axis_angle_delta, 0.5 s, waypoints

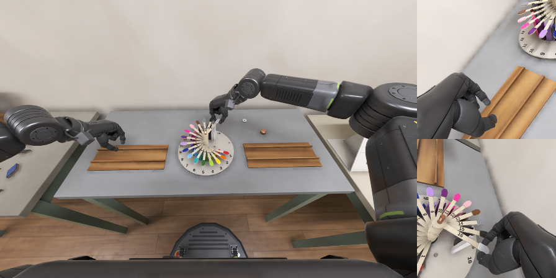R 537 -42 972, 0 0 -100, 58 82 0, 4, tips 15 33 124, 16 60 125, 7 44 66, -10 41 58, -21 38 55. L 401 336 974, 0 0 -100, -94 34 0, 9, tips 15 -30 124, 15 -64 126, 7 -43 74, -10 -40 66, -21 -39 59. Base. Head 0 49. Camera 86 1 1390, 64 0 -77, 0 -100 0

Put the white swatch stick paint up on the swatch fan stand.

right position: 0.0 0.0 0.0; gripper: 0.7; thumb: 0.0 -0.2 0.0; index: 0.0 0.2 0.0; middle: 0.0 0.0 0.2; ring: 0.0 -0.1 0.2; little: 0.1 0.0 0.1
left gripper: 0.9; thumb: -0.1 0.0 0.0; index: 0.0 0.0 0.0; middle: 0.0 0.0 0.0; ring: 0.0 0.0 -0.1; little: 0.0 0.0 0.0
base: 0.0 0.0 0.0
head: 0.0 -0.2
